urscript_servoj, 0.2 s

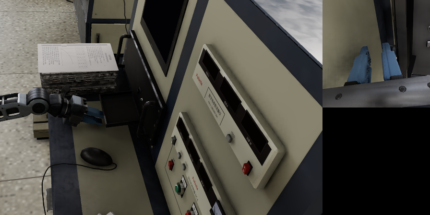R joints -7 29 91 102 148 34 -88, 524 -575 36, -1 -92 -40, 0 -40 92, 23. Torso joints 348. Camera -469 -405 908, 73 -29 -62, -26 -96 14
servoj([-0.1306, 0.5070, 1.5894, 1.7853, 2.5900, 0.5852, -1.5370])
rq_move(194)
set_torso([0.348])

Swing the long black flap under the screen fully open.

servoj([-0.1352, 0.5041, 1.5902, 1.7902, 2.5934, 0.6026, -1.5402])
rq_move(195)
